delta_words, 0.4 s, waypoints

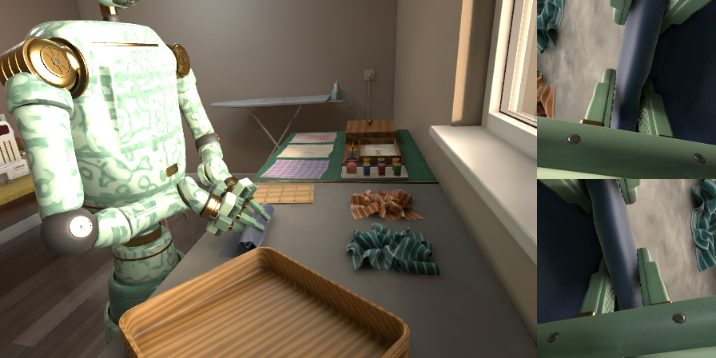R -67 427 823, 81 59 4, 59 -79 -16, 22. L -51 427 885, 66 60 -45, -60 79 16, 22. Base. Camera 454, -3 33 95, 100 8 0

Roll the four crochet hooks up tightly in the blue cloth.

R left 5 down 1 away 2 tipleft 1 close 1 L left 5 down 2 away 1 tipaway 0 close 1 B500500500
